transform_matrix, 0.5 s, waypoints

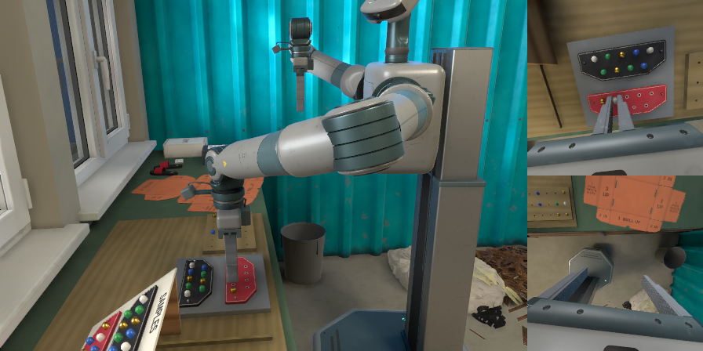R 324 -261 336, 0 0 -100, 0 -100 0, 128. L 464 429 55, 0 0 -100, 18 -98 0, 11. Base. Camera 300 1240 537, 10 -95 -29, -99 -10 -3
right matrix: 1.000 0.001 -0.002 0.324 0.001 -1.000 -0.001 -0.261 -0.002 0.001 -1.000 0.336; gripper: 0.128
left matrix: 0.984 0.178 0.000 0.464 0.178 -0.984 0.000 0.429 0.000 0.000 -1.000 0.055; gripper: 0.011
base: 0.000 0.000 0.000

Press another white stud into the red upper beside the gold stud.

left matrix: 0.984 0.178 0.001 0.462 0.178 -0.984 0.000 0.430 0.001 0.000 -1.000 0.029; gripper: 0.000
